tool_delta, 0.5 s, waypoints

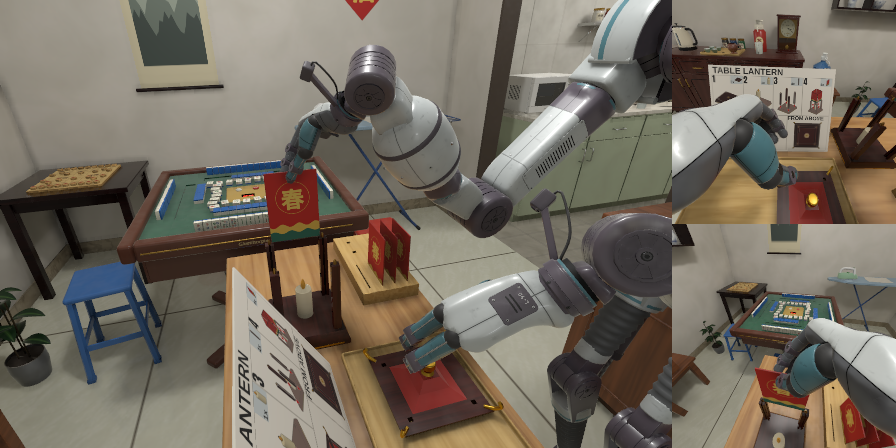R -97 225 711, -50 86 -10, -21 -1 98, 0, tips 22 47 153, 34 66 155, 9 67 154. L 131 368 382, -27 84 48, 87 1 49, 57, tips 22 -20 153, 30 -97 154, 5 -97 154. Camera 576, -1 44 90, 100 3 0

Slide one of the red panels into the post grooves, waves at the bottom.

R443498596499500500500t501508498i499496498m499497498 L500500500500500500501t500500500i500500500
